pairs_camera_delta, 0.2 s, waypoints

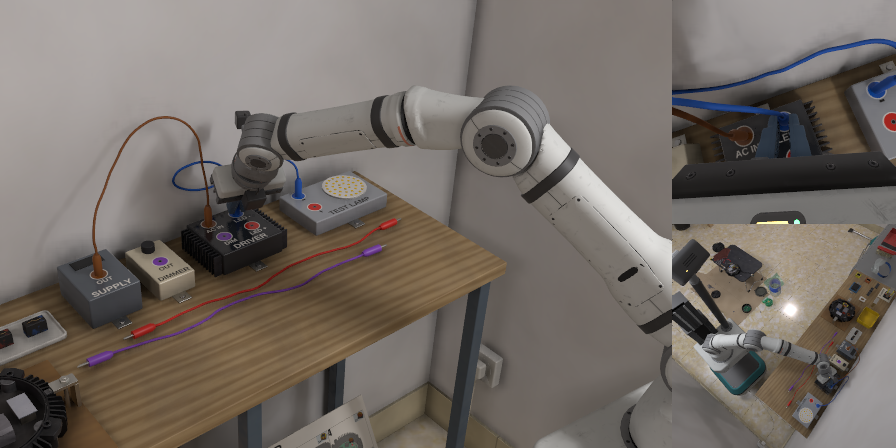R -169 -33 1504, -28 40 87, 91 -19 37, 11. Camera 850, 4 -84 -54

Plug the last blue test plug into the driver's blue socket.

position x=+1 y=+0 z=+0 grip=+19
